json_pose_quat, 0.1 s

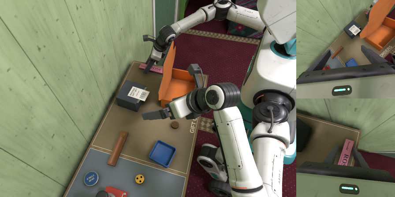R 633 -20 18, 40 12 -91, 29 -96 0, 58. L 371 334 259, 64 -9 -76, -41 -88 -25, 128. Base. Camera 210 677 842, 31 -50 -81, -88 -47 -4
{"right": {"position": [0.633, -0.020, 0.018], "rotation": [0.031, -0.966, -0.145, -0.213], "gripper": 0.058}, "left": {"position": [0.371, 0.334, 0.259], "rotation": [0.045, -0.906, 0.244, -0.343], "gripper": 0.128}, "base": [0.000, 0.000, 0.000]}

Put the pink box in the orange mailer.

{"right": {"rotation": [0.031, -0.965, -0.145, -0.214], "gripper": 0.030}}
